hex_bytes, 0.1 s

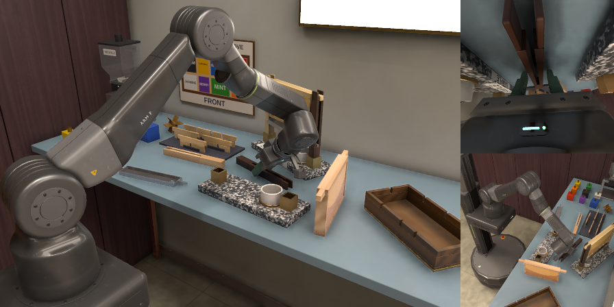R 82 546 1124, -40 74 53, -80 0 -60, 40. Camera 563, -1 40 92, 100 2 0

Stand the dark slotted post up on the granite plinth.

800800800800800800FFF
